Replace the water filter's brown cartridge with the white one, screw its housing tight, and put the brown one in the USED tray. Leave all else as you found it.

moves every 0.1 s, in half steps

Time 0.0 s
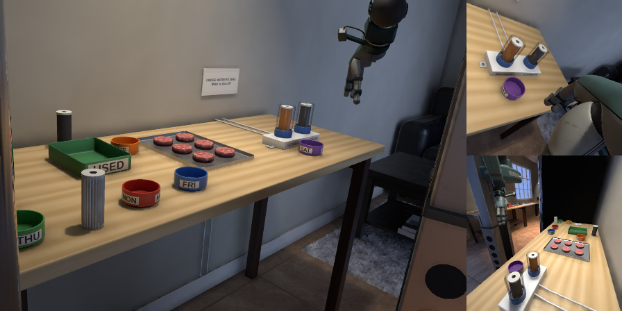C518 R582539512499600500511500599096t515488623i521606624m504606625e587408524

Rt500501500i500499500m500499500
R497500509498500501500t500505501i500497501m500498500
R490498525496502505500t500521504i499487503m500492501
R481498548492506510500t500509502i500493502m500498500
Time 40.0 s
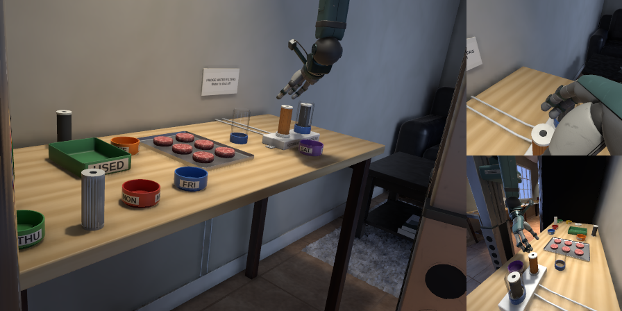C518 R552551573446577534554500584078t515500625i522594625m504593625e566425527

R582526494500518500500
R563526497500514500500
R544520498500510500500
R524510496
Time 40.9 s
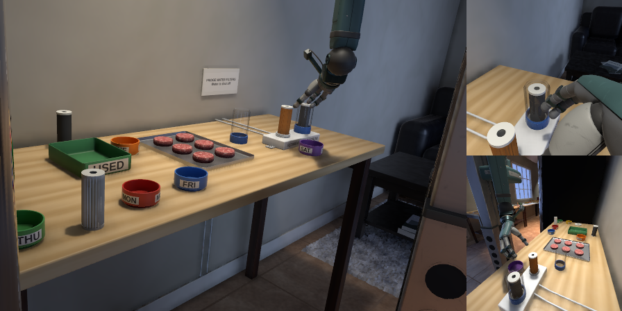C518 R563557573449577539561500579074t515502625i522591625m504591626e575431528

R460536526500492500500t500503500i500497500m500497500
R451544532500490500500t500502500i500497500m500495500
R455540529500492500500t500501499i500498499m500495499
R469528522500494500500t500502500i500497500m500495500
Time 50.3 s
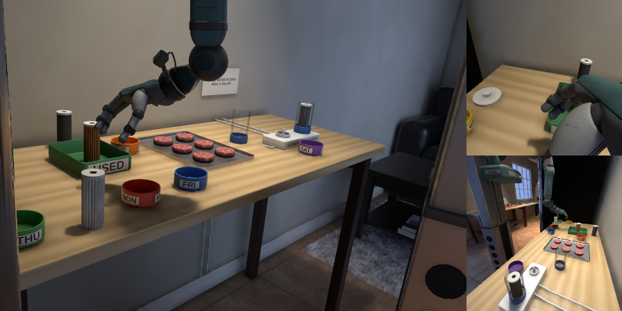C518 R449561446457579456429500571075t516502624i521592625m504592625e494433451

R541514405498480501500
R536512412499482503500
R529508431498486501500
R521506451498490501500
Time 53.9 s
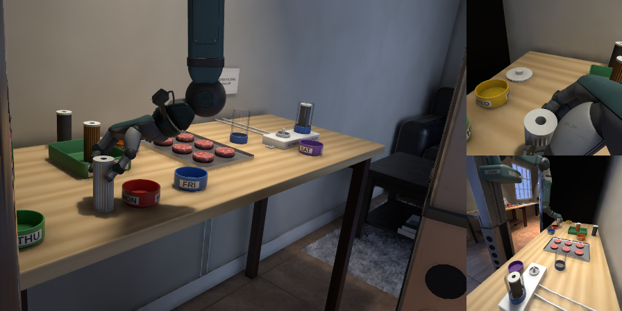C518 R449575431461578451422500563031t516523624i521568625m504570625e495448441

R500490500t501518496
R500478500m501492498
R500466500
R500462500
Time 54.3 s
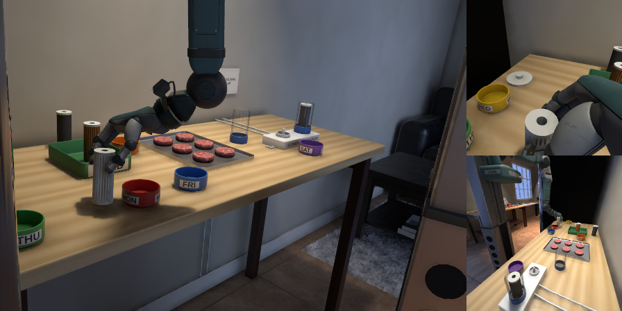C518 R449570431461578451422500563030t516524624i521568625m504569625e495444441

R500464500
R500472500
R500484500
hold
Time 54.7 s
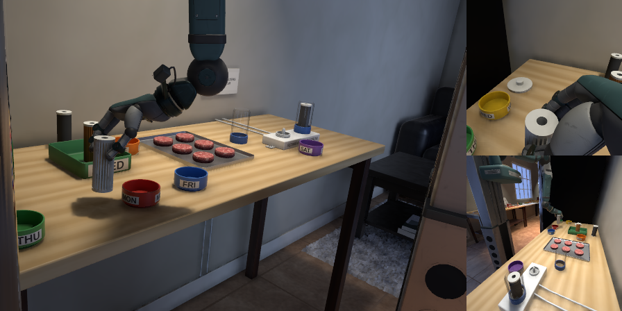C518 R449565431461578451422500563030t516524624i521568625m504569625e494438441

hold
hold
R510496512500502500500
R521490529500506500500
R534484549501510502500
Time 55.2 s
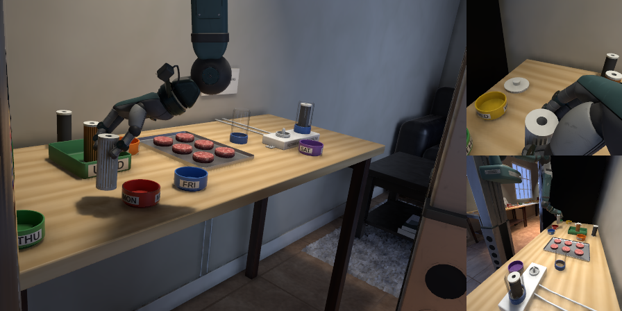C518 R451564434460578452423500564030t516524624i521568625m504569625e494437443

R547482565501514502500
R554480577502518499500
R558482582502520499500
R560484585502522499500
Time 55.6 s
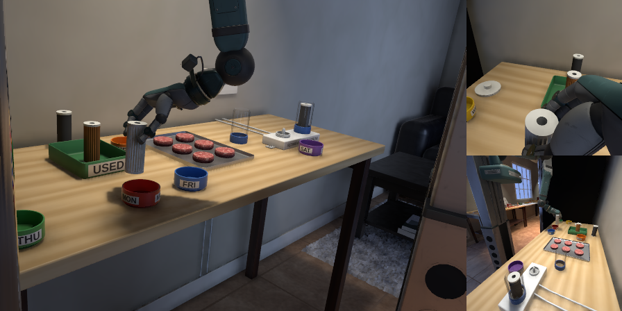C518 R462560449454578458432499573030t516524624i521568625m504569625e495434454

R561488587500524500500
R561492587500524500500
R563496586502526499500
R564496587502526499500
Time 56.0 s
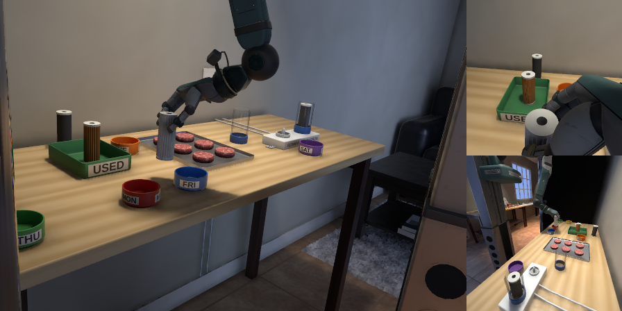C518 R474558468447578467446499584030t516524624i521568625m504569625e498434469

R562496588502528499500
R562496588502528499500
R561496587502528499500
R563494586502530499500
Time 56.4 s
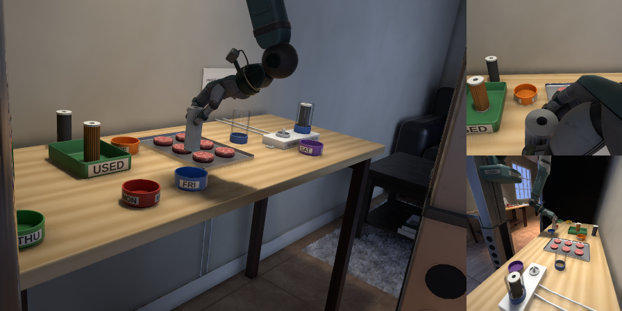C518 R487557486442579479464499593030t516524624i521568625m504569625e506434486

R564494587502530499500
R562496588502530499500
R562496588502530499500
R561494587502530499500
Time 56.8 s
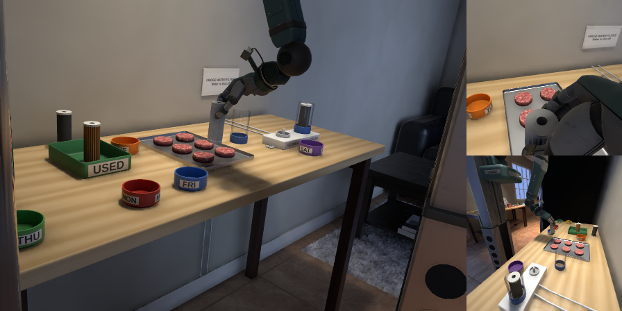C518 R500556505440579492485498599030t516524624i521568625m504569625e517433501

R563494586502528499500
R564496587501528497500
R564496587501528497500
R562494588502526499500
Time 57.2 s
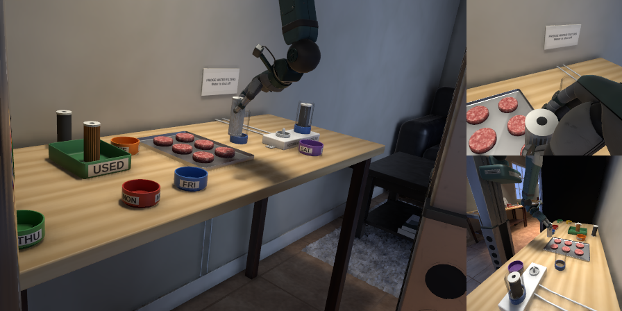C518 R513555524440580505506498600030t516524624i521568625m504569625e531431513

R562494588502526499500
R563494586502524499500
R563494586502524499500
R564494587501522497500
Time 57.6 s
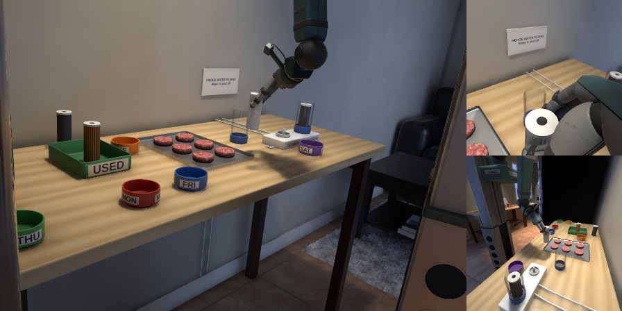C518 R525554542442580516524497597030t516524624i521568625m504569625e545428521

R564496587501520497500
R564496587501520497500
R564494587500520500500
R564492587502518499500
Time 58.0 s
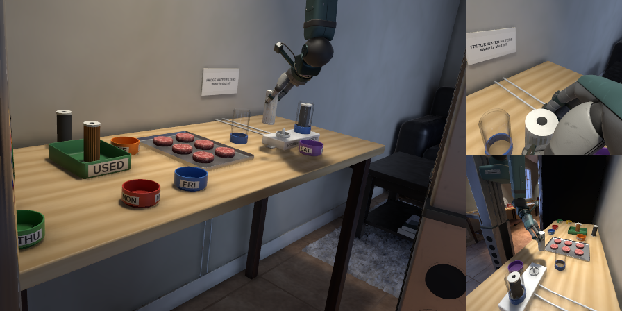C518 R538553561446580524538497593030t516524624i521568625m504569625e557425525

R563496586501516497500
R557504577499514498500
R551512567499512498500
R534524542
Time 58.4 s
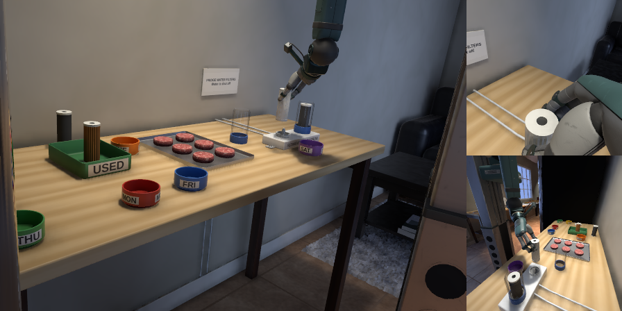C518 R549554578450581530547497588030t516524624i521568625m504569625e566426527

R519530519502504499500
R508522505
Rt500516496m500491497
hold
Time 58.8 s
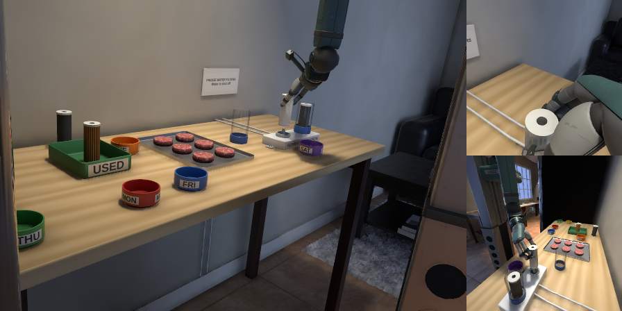C518 R552558581450581531548496587030t516524624i521568625m504569625e568431527

hold
hold
R501508502
R501518502
R501524502
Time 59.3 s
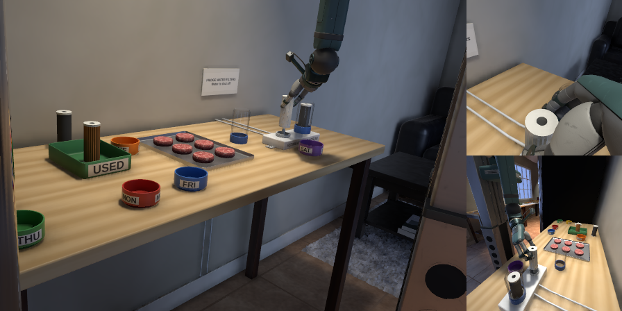C518 R552560581450581531549496587030t515523624i521568625m504569625e568433527

R500526500
R502526499
R502524499
R500522500
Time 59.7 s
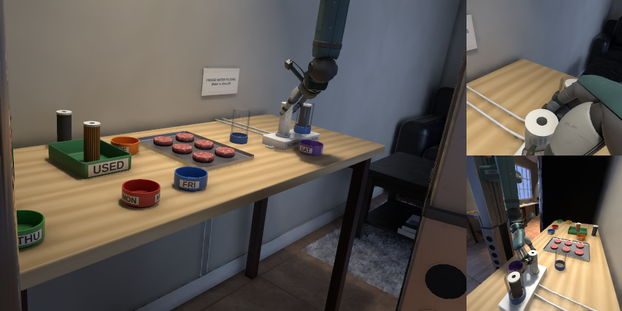C518 R552565581450581531549496587030t515523624i521568625m504569625e568438527

R500518500498500501500
R500510500
hold
R502502499500500500500
hold
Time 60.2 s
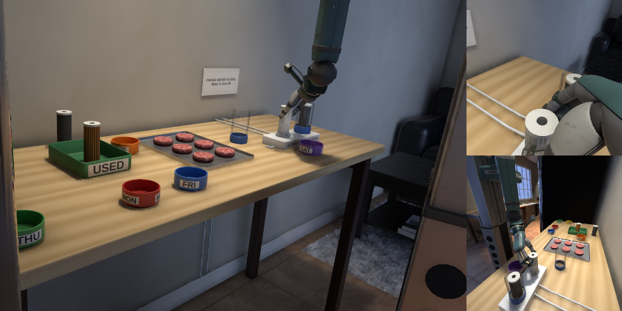C518 R552568581450581531549497587030t516523624i521568625m504569625e568441527

Rt500513498i500493499m500494498
Rt500504499i500497499m500498499
Rt500499500i500501500m500501500
Rt500497500i500503500m500503500
Rt500495500i500505500m500505500
Rt499483500i500518500m500518500
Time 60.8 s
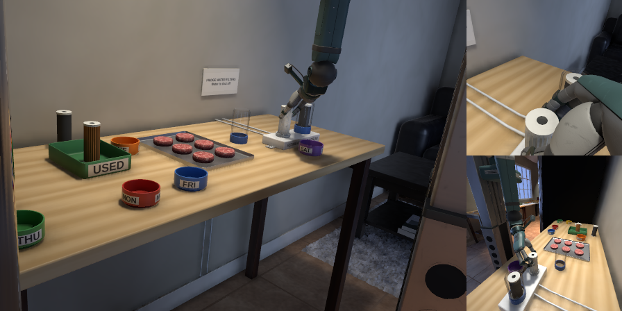C518 R552568581450581531549497587036t516520624i521571625m504572625e568441527

Rt499474500i500528500m500526500
Ri500523501m500523500
Ri500513500
hold
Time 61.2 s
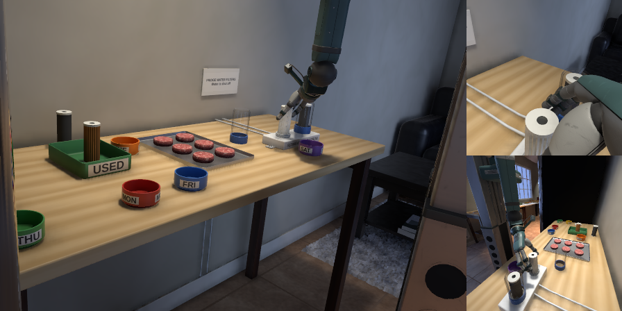C518 R552568581450581531549497587088t515495624i521599626m504598626e568441527

R500498500
R503486498
R508472495500502500500
R513454491
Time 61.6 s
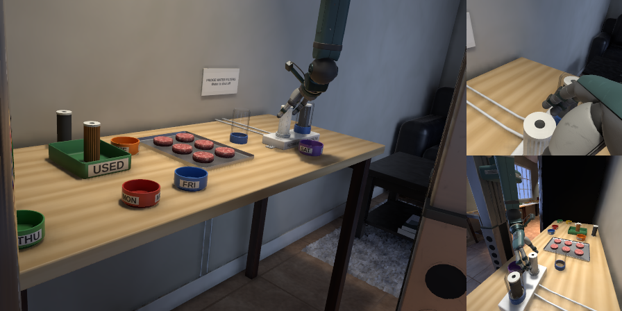C518 R553565581450581531549497587090t515494624i521599626m504599625e569438527

R511440488500502500500
R482440483499498503500
R448450479502494506500
R425474477502490506500
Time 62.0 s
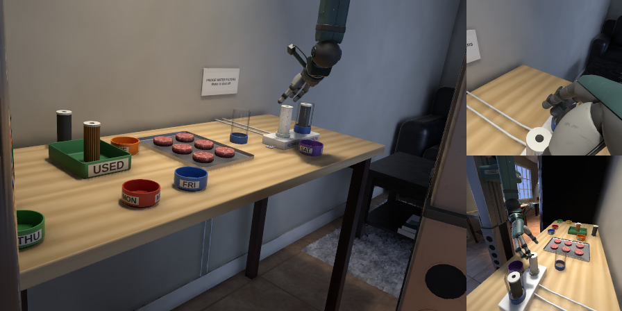C518 R550553577448580531548498588090t515494624i521599626m504599625e566426527

R417496478500488507500
R426520481500490507500
R440536484500492507500
R456536488500494504500
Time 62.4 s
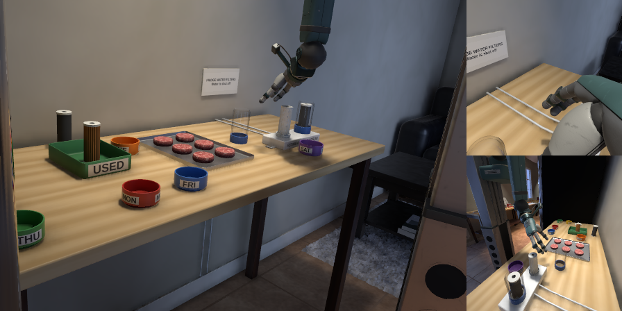C518 R534556573443577527542500591090t515494624i521599626m504599625e557430525

R470524494501496502500
R483512496501498502500
hold
R500500500500500500500
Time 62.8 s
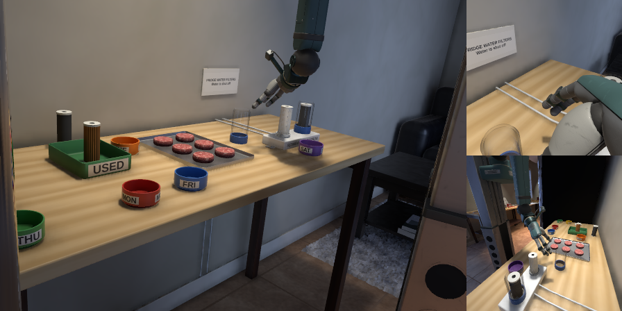C518 R530559572441576526540500592090t515494624i521599626m504599625e554434524

hold
R498502501t500506500i500495500m500495500
R491508504500498500500i500491500
R483518506500496500500i500496500m500495500
R469528511500494500500t500505500i500497500m500495500
